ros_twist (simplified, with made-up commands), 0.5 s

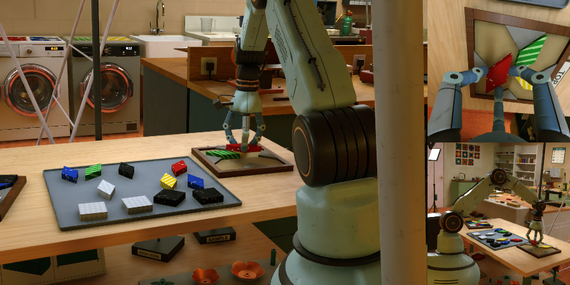R 139 -548 917, 1 2 -100, 11 -99 -2, 41, tips 0 -30 147, 24 14 146, -25 14 146. Base. Camera 82 788 1314, 10 -95 -29, -99 -11 4

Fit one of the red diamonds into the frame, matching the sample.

twist: {linear: {x: -0.074, y: -0.075, z: -0.024}, angular: {x: -0.01, y: 0.00, z: -0.04}}
gripper: {position: 0.026}
thumb: {thumb_x: 0.000, thumb_y: 0.000, thumb_z: 0.000}
index: {index_x: 0.000, index_y: 0.000, index_z: 0.000}
middle: {middle_x: -0.002, middle_y: -0.001, middle_z: 0.002}
cmd_vel: {linear: {x: 0.000, y: 0.000}, angular: {z: 0.000}}
